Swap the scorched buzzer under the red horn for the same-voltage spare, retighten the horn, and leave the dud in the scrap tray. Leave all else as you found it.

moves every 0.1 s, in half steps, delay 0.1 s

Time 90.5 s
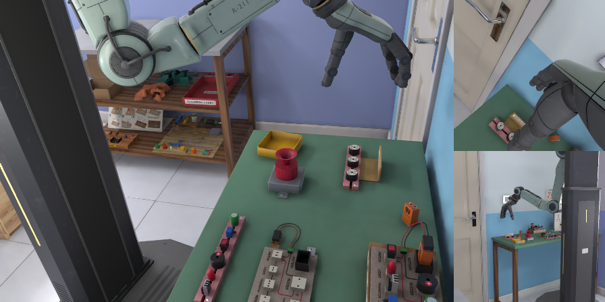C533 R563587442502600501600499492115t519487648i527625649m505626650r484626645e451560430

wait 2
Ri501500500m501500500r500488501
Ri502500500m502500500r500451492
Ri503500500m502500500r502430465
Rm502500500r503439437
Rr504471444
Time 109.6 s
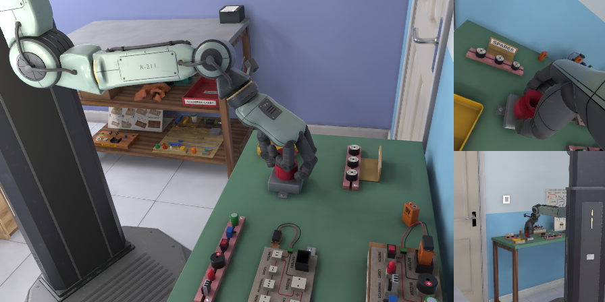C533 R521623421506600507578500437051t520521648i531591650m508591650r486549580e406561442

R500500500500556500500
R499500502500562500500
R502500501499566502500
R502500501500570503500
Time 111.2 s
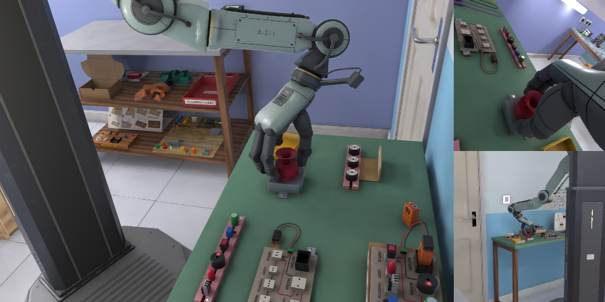C533 R521623421503600491406499465051t520521648i531591650m508591650r486549580e466539442

R500500500503526500500
hold
R500498500502502501500
R500500500
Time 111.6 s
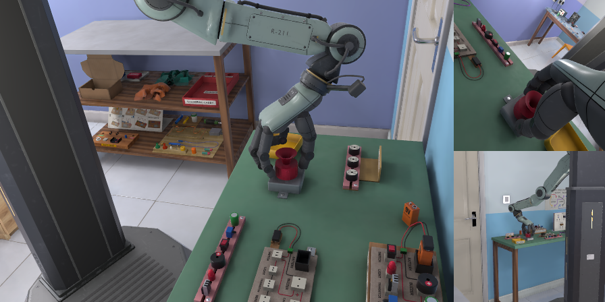C533 R522623421501600491401500486051t520521648i531591650m508591650r486549580e471534439

hold
hold
Rt500502500i499497500m500497500
Rt500505500i499495500m500495500
Ri500495500m500495500
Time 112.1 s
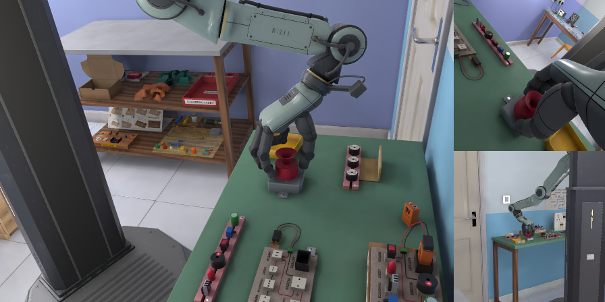C533 R522623421500600492401499486050t520521648i531591650m508590650r486549580e472534439

Ri500495500m500495500
Rt500499500i500495500m500495500
Ri500495500m500498500
Rt500504499i500498499m500498499
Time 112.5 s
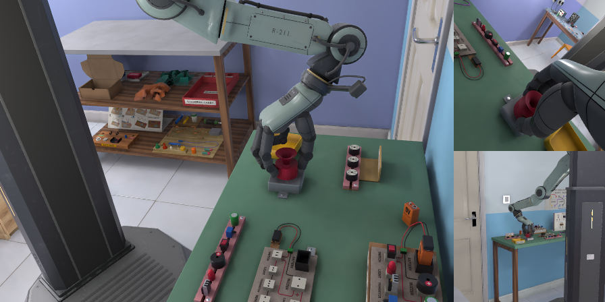C533 R522623421500600492401499486041t520524649i531585650m508585650r486549580e472534439

Rt501521496i499492498m500491497r500500497
Rt503535490i498484495m499484494r500500496
Rt504540487i498480494m499481492
R500498500500496500500m499481492r500500497
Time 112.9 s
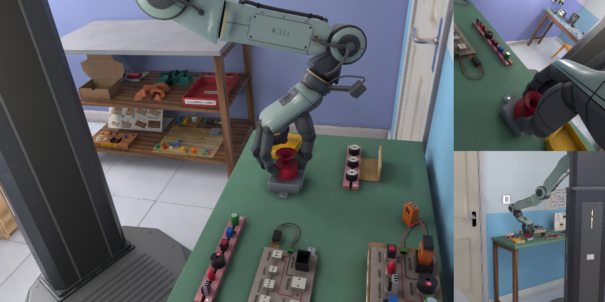C533 R522623421500600492401499486038t520527648i531583650m508584650r486549577e472534439

R500498500500488500500t504539487i497479494m499479493r500500497
R498498499500472500500r500500497
R498500499501452498500r500501497
R499500502500438497500t503540486m500480492r500501497
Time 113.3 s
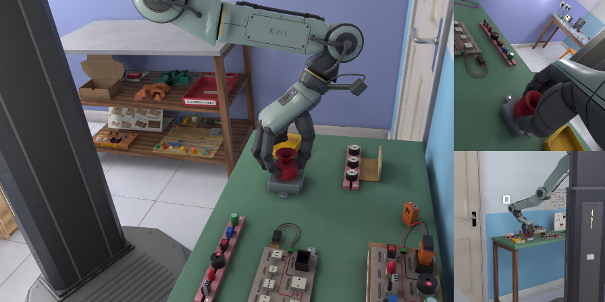C533 R522623421501600492403499475036t520527648i531583650m507583650r486549574e469536441

R499500502498432499500
R500500500498428499500r500501497
R500500500500426500500
R500500500500426497500
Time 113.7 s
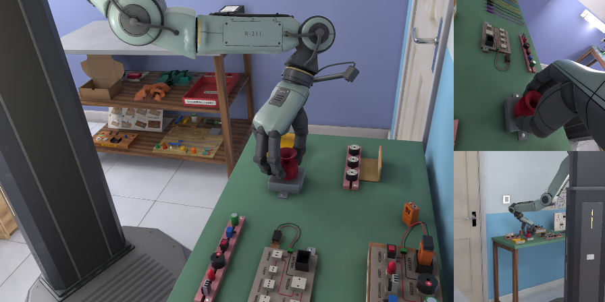C533 R522623421506600494427500432036t520527648i530582650m507583650r486550570e454547445

R500500500500426497500r500501498
R500500500500426497500
R500500500500426500500
R500500500500426500500
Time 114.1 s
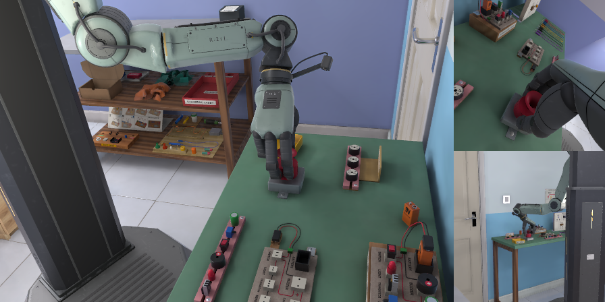C533 R522623421508600498475501403036t520527648i530582650m507582650r486551568e435556446

R500500500500426497500
R500500500501428496500
R500500500501430498500
R500500500501434498500
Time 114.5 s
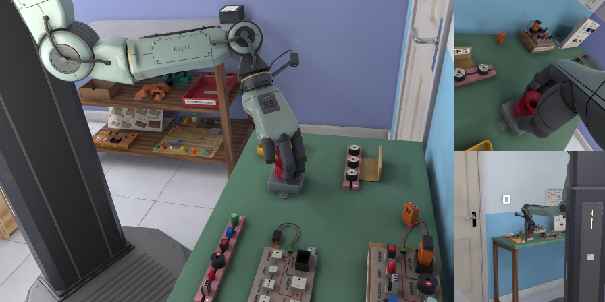C533 R522623421508600502524500403036t520527648i530583650m507583650r486551567e418560444

R500500500501438498500
R500500500501444498500t501540486
R500500500501448498500
R500500500501448498500
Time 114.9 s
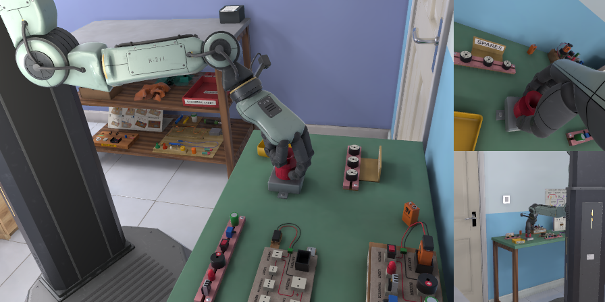C533 R522623421505600506570500429036t520527648i530582650m507582650r486551567e408561442

R500500500501450498500
R500500500503452500500
R500500500503452500500
R500500500502452501500
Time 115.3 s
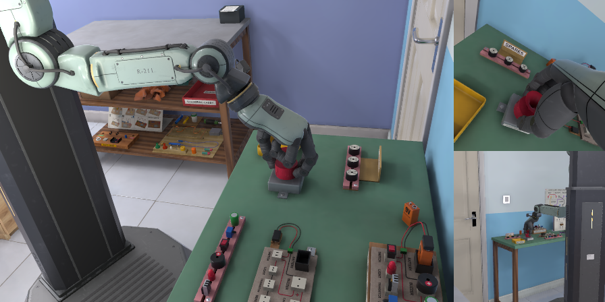C533 R522623421503600508592500461036t519527648i530582650m507583650r486551567e406561442

R500500500500450500500
R500500500503448500500
R501500498503448500500
R501500498502446501500
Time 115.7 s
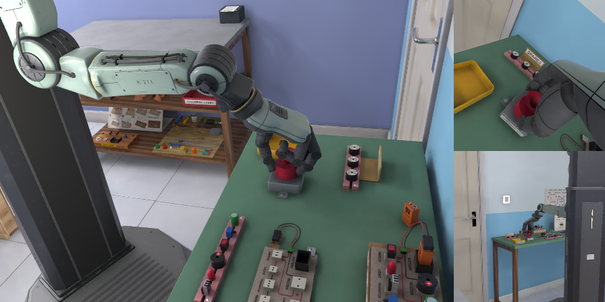C533 R522623422500600508600500498036t519527648i530582650m507583650r486551567e410561440

R500500500500440500500
R500500500500436500500
R501500498502432501500
R501500498500428503500
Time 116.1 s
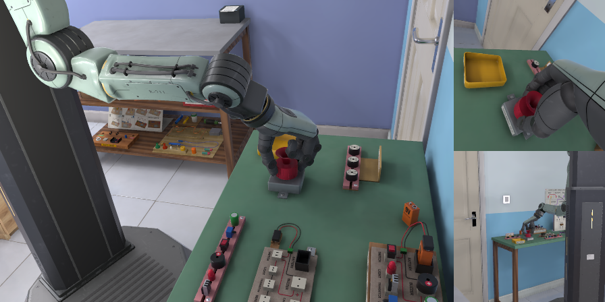C533 R522623422497600507591500542036t519527648i530582650m507583650r486551567e420560435

R503500500500426503500
R503500500502426501500
R501500498500426500500
R502498501499426502500
